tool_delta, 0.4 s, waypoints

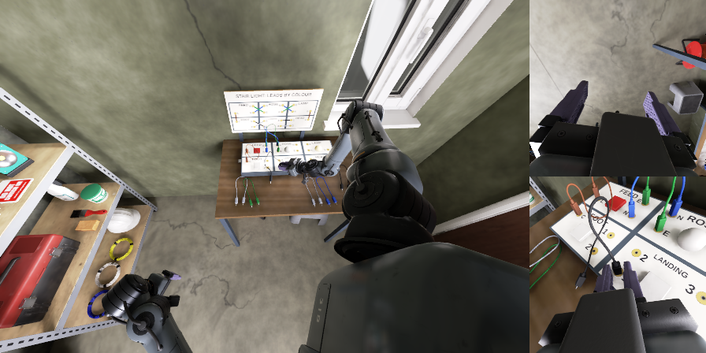R 98 807 591, -65 58 49, 61 1 80, 21. L -332 718 -8, 0 100 0, 36 0 93, 94. Base. Head -69 57. Camera 1668, 0 84 54, 100 0 0

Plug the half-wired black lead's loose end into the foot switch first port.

R507498470500500500506 L500500500 B500500500 E504501
